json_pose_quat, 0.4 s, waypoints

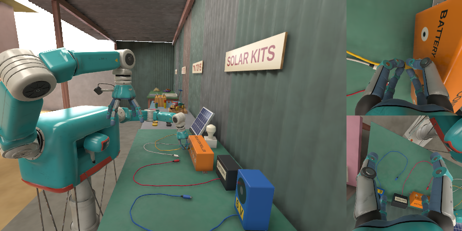R 330 -82 382, 0 0 -100, 0 100 0, 126, tips 0 -73 123, 72 0 123, 0 72 123, -72 0 123. L 438 475 57, 20 8 -98, 40 90 15, 11, tips 0 14 122, 9 0 122, 0 -10 122, -16 0 123. Base. Camera 705 -660 545, -29 93 -22, 95 30 2
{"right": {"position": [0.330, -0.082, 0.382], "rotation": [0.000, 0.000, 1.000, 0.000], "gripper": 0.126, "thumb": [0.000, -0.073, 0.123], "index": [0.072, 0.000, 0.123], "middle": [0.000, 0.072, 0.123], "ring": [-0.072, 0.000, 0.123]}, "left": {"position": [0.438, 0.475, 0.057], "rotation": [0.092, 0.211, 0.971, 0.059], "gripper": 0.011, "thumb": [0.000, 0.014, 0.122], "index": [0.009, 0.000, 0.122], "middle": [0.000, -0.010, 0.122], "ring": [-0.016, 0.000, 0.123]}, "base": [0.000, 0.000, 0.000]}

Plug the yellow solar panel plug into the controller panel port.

{"right": {"position": [0.332, -0.081, 0.381]}, "left": {"position": [0.449, 0.479, 0.059], "rotation": [0.099, 0.210, 0.971, 0.062], "gripper": 0.000, "thumb": [0.000, -0.008, 0.108], "index": [-0.021, 0.000, 0.098], "middle": [0.000, 0.021, 0.097], "ring": [0.015, 0.000, 0.099]}}
